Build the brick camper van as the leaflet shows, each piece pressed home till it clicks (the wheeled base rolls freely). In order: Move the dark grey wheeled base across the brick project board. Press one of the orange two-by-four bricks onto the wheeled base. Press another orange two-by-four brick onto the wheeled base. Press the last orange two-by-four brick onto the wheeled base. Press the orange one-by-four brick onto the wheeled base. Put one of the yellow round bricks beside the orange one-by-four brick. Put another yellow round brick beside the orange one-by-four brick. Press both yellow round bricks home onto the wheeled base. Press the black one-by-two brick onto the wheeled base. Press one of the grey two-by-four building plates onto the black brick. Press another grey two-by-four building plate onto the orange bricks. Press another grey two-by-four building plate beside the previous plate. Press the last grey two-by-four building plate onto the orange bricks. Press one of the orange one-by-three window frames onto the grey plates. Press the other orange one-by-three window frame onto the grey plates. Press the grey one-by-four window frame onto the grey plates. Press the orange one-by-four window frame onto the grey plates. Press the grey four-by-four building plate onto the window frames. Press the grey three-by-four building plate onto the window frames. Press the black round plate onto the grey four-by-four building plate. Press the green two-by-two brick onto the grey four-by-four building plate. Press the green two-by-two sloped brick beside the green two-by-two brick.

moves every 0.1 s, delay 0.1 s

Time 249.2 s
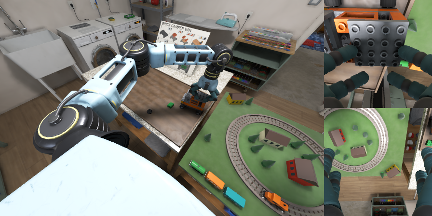C552 R613523297500600500424500565112t519434631i519566631m481566631r481434631e585505238 L552601344495599491589501454047t519531615i519468615m481480609r481520609e480545339 E540553

L498504501
L498503501
hold
L498503500
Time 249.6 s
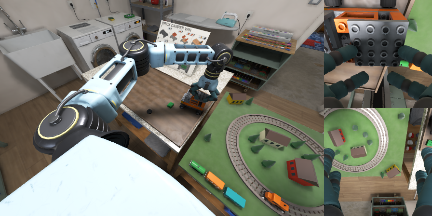C552 R613524297500600500424500565112t519434631i519566631m481566631r481434631e584505237 L551601343494599491589501454047t519531615i519468615m481480609r481520609e479544338 E540553

hold
L499503500
hold
hold
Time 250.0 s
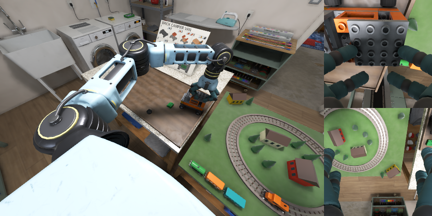C552 R612523297500600500424500565112t519434631i519566631m481566631r481434631e584505236 L551601342494599490589501454047t519531615i519468615m481480609r481520609e479544338 E540553

L499502500t500496499i500506498
L499500500t500501500i500500499
L499492500t500504503i500496503m500498500r500502500
L496483501t500507505i500493506m500495500r500505500
L479473505t500508508i500492509m500491504r500510504
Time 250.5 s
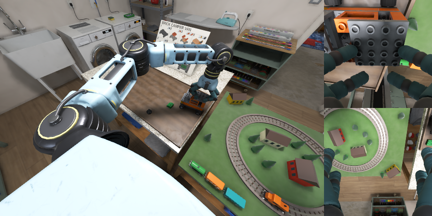C552 R612523297500600500424500565112t519434631i519566631m481566631r481434631e584505236 L551601342493599490589501454048t519532615i519468616m481480609r481520609e478544337 E540553

L459468509499500500500t500502502i500498502m500486508r500514508
L438474514t500497498i500503497
L425483517498500501500t500496496r500507505
L419492520m500497502
